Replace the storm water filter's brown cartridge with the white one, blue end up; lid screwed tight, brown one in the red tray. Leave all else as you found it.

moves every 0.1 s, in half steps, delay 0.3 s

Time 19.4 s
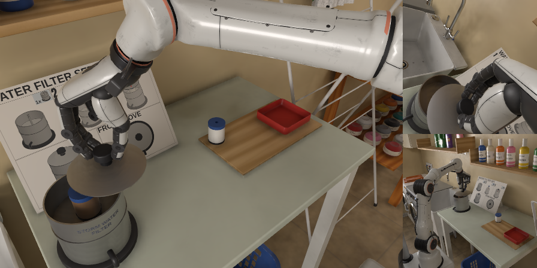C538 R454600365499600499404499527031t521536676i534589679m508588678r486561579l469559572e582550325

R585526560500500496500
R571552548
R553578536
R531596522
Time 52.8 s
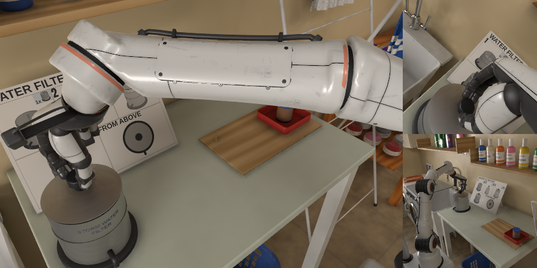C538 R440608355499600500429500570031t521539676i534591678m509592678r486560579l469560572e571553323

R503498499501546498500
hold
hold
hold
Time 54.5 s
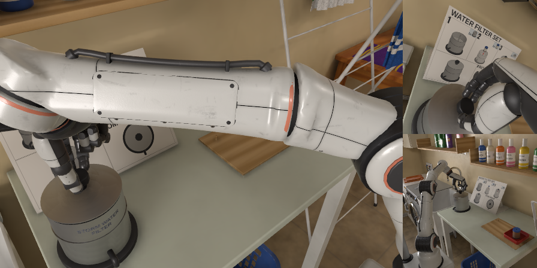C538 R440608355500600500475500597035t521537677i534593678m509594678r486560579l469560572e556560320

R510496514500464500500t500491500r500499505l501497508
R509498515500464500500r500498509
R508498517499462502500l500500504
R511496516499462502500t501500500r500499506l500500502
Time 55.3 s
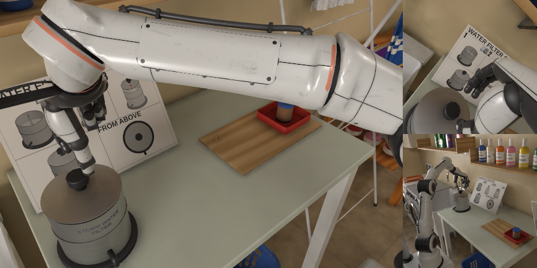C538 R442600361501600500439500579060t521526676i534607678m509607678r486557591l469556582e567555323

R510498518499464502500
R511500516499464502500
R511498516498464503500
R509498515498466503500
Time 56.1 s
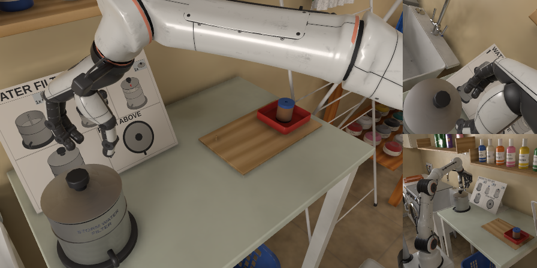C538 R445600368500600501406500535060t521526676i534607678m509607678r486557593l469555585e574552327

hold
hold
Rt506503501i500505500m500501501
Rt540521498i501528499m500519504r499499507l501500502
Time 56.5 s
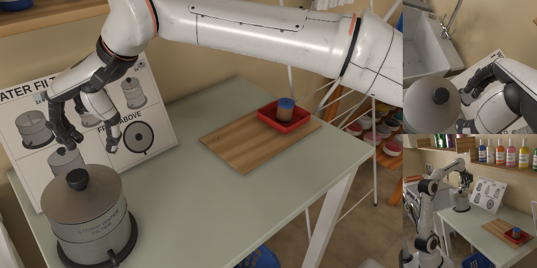C538 R445600369500600501403500526060t521526676i534607678m509607678r486557593l469555585e574552329

Rt568552481i503560488m500556501r497513549l500500520
Rt565578456i503576469m498583484r491573576l489532557
Rt525588440i502557467m497580466r490634541l475591550
Rt488569450i501531476m498548470r493621496l474607513
R504496500t479537472i500513488m499520483r499562474l484575480
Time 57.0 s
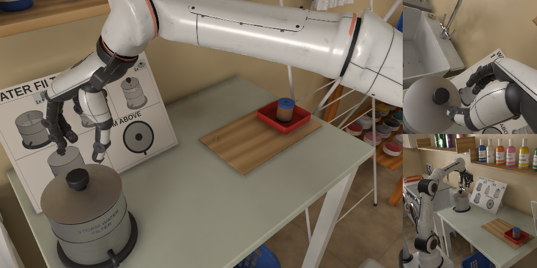C538 R445600369500600500404499527067t566549673i536641676m509634683r486555612l470554592e574552329

Rt488510495i498500501m500503497r500515488l496527483
Rt498490509i490468526m499470520r501492506l498504497
Rt492470518i487422542m499403528r503435524l502475515
Rt477451515i490388529m501362481r508377495l516415512
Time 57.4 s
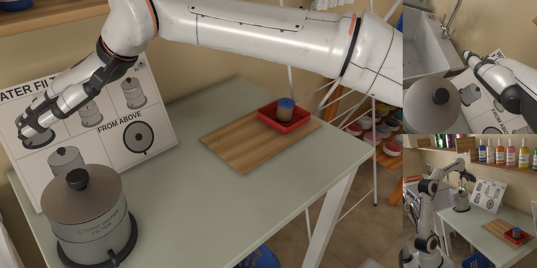C538 R445600369499600500404499527043t586643607i538702640m506715648r476694650l443662632e574552329

Rt459440500i496410509m503394439r509384440l524395469
Rt461452491i501453497m503454435r505438431l518428441
Rt475471491i501487497r502487461l512478452
Rt488488495i500498499r501498490
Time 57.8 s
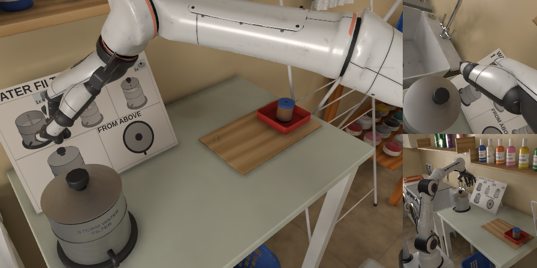C538 R445600369500600500404500527000t571615625i523622682m506608671r480618669l449627646e574552329

Rt495497496i500494498r500501493l501500495
R503510499t498498497i500496499r500501494
R504528498t498499498
R504544498
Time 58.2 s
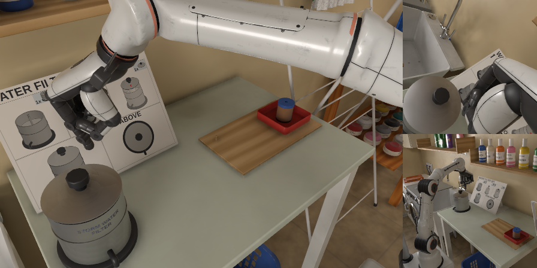C538 R445600369500600500404499527000t533564617i524573678m509562606r486556600l468555587e574552329

R503550499500500500500
R503546499
R503536499
R503520499
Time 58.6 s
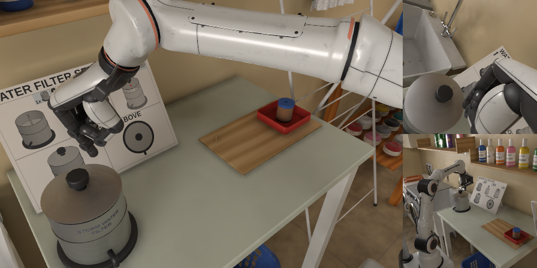C538 R445606369500600500404500527000t530563614i524568677m509562606r486557594l468555585e575552328

R504508500
hold
hold
R503506499
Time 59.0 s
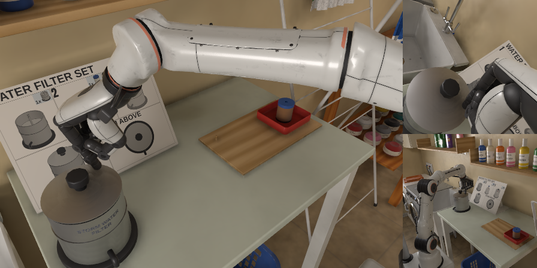C538 R445614369500600500404499527000t530563614i524568677m509562606r486557594l468555585e575552328

R521508485
R553508458
R560510425
R535510401i500503501
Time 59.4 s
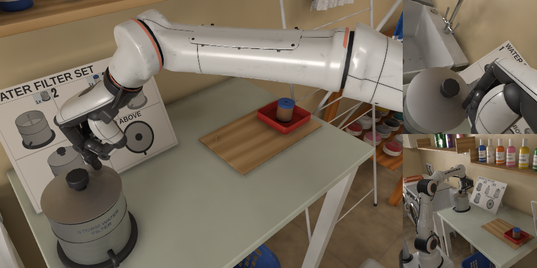C538 R445614369499600500404499527000t530563614i525567677m509562606r486557594l468555585e576552328

R493508403
R454508416i499504501
R424508444
R407508478i499504501
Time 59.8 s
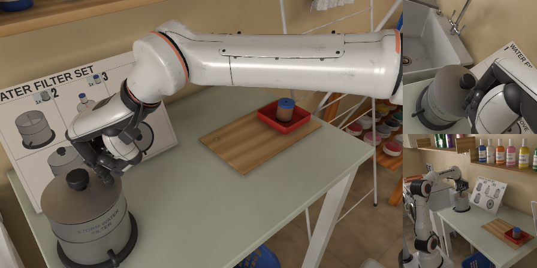C538 R454614355498600501404498527000t530563614i525566676m509562606r486557594l468555585e588549322

R409506523
R425506561
R458506592i498508503
R498508603i498508503
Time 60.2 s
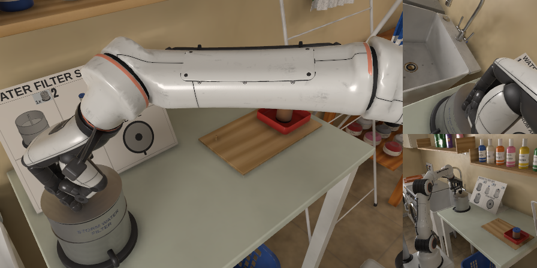C538 R439614343500600501404500527000t530563614i525563675m509562606r486557594l468555585e575552322

R536510592i499507502
R572510570i499504501
R593510533i500502500
R601510494i500503500
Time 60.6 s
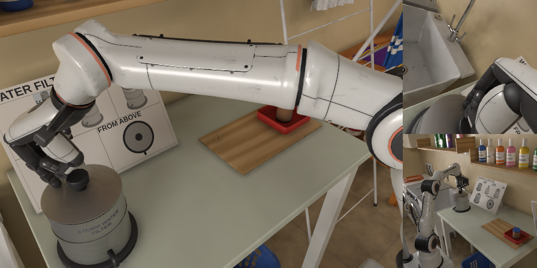C538 R429614359500600500404500526000t530563614i524569677m509562606r486557594l468555585e562557329

R588510452
R563510417i500502501
R525508402i499506502
R483508404i499506502
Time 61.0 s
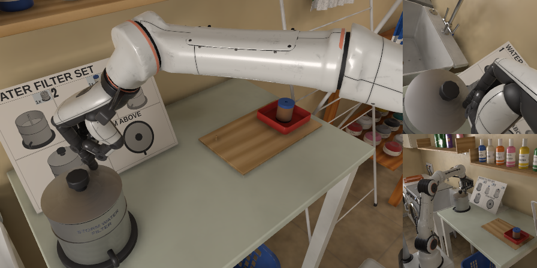C538 R446614368498600501404498527000t530563614i524569677m509562606r486557594l468555585e578551327

R448510422i499506502
R419510448
R408510488
R410508530
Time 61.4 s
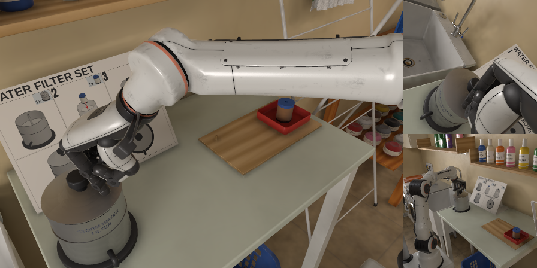C538 R452614349498600501404498527000t530562614i525567677m509562606r486557594l468555585e587549321

R430508569i498508502
R465510594i498508502
R504510598
R544508590i498508502
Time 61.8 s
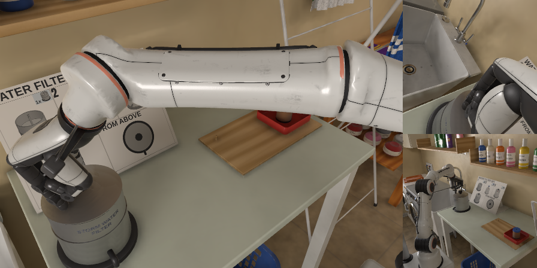C538 R433614345500600501404500527000t530562614i525566676m509562606r486557594l468555585e569554324

R576508563
R599510531
R600510486
R586510444
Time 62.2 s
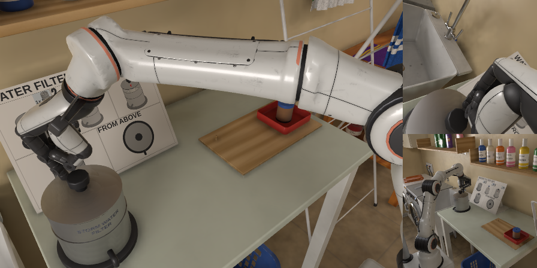C538 R432614364500600500404500526000t530562614i524570677m509562606r486557594l468555585e565556330

R554512413i499503501
R518510395
R476512397i499503501
R442512424i499504501
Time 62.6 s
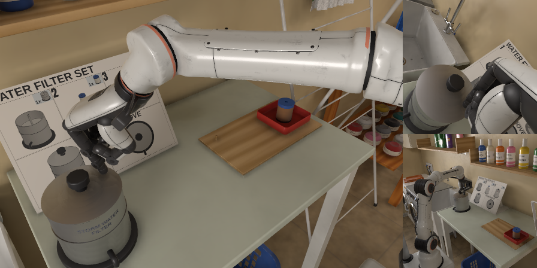C538 R451614365498600501404497527000t530562614i524571678m509562606r486557594l468555585e583550325

R417512459
R405512496i499502501
R412510536i499506502
R436508573
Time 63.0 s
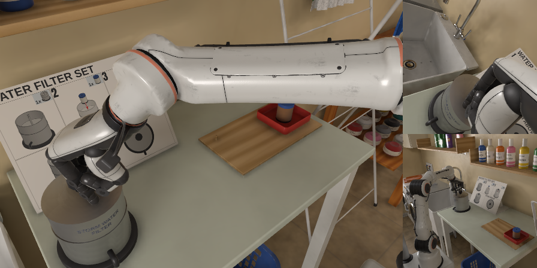C538 R448614345498600501404498527000t530562614i524569677m509562606r486557594l468555585e584549321

R473510594
R513510599
R551510583
R583510560i499504501
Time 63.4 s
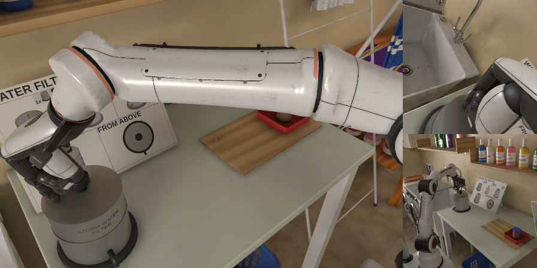C538 R430615350501600501404500526000t530562614i525567677m509562606r486557594l468555585e564556326

R599510521
R599510476
R582510436i500501500
R551512407i500501500
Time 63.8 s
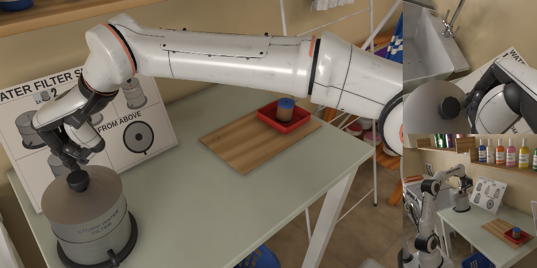C538 R437614368499600500404499527000t530562614i524571678m509562606r486557594l468555585e569554330

R509510401
R470508407i499506502
R436508433i499506502
R414508464i499506502
